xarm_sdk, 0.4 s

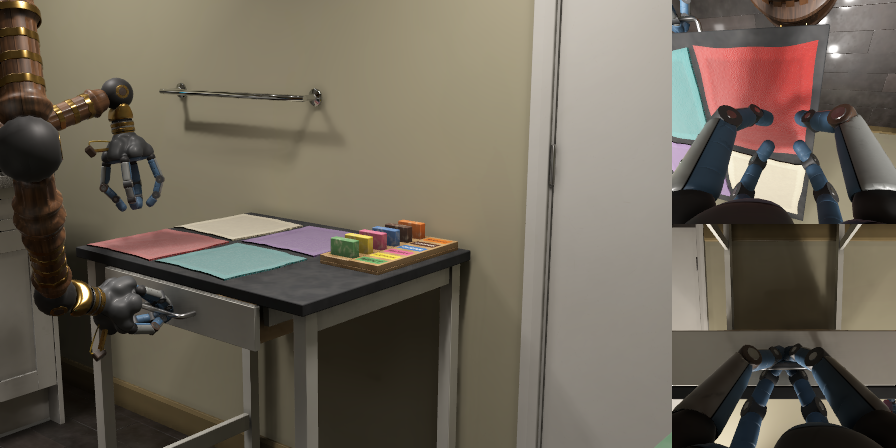R 410 -238 736, 94 0 -35, 24 71 66, 0, tips 0 -9 179, 8 1 179, 0 9 179, -9 0 178. L 599 99 919, 0 -21 -98, -71 69 -15, 49, tips 0 35 179, 34 0 178, 0 -34 178, -34 0 178. Base. Camera -784 -1778 1327, 74 64 -20, 65 -76 0
right.set_servo_cartesian([410.0, -237.6, 735.7, 117.6, 41.5, 109.1])
right.set_gripper_position(0)
right.move_thumb(0.0, -9.1, 178.9)
right.move_index(8.1, 1.0, 179.0)
right.move_middle(-0.4, 9.3, 178.6)
right.move_ring(-9.4, -0.3, 178.4)
left.set_servo_cartesian([598.8, 99.5, 918.8, -171.6, -8.4, -135.5])
left.set_gripper_position(214)
left.move_thumb(0.0, 34.6, 179.0)
left.move_index(34.1, 0.0, 178.3)
left.move_middle(0.0, -34.1, 178.3)
left.move_ring(-34.1, 0.0, 178.3)
base.move(0.0, 0.0, 0.0)

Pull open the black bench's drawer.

right.set_servo_cartesian([395.5, -236.8, 735.9, 117.6, 41.5, 109.2])
right.move_thumb(0.0, 20.4, 157.2)
right.move_index(-33.4, -0.3, 143.4)
right.move_middle(-0.5, -30.1, 144.2)
right.move_ring(29.7, -0.3, 145.4)
left.set_servo_cartesian([598.6, 99.6, 919.0, -171.6, -8.4, -135.5])
left.set_gripper_position(216)
left.move_thumb(0.0, 35.1, 178.4)
left.move_index(34.9, 0.0, 178.3)
left.move_middle(0.0, -35.0, 178.3)
left.move_ring(-34.9, 0.0, 178.3)
base.move(0.0, -0.2, 0.0)
